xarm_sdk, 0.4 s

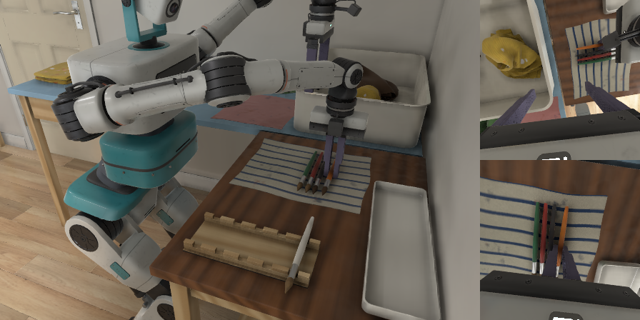R 538 53 16, 0 0 -100, 100 -6 0, 12. L 446 250 188, 0 0 -100, -7 -100 0, 128. Base. Camera 594 -775 516, -30 81 -50, 94 34 -1
right.set_servo_cartesian([537.8, 52.9, 15.7, 179.9, 0.1, 86.5])
right.set_gripper_position(80)
left.set_servo_cartesian([445.7, 249.7, 188.1, 179.9, 0.1, -4.2])
left.set_gripper_position(850)
base.move(0.0, 0.0, 0.0)

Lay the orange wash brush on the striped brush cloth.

right.set_servo_cartesian([531.6, 52.8, 16.2, 180.1, 0.1, 86.6])
right.set_gripper_position(179)
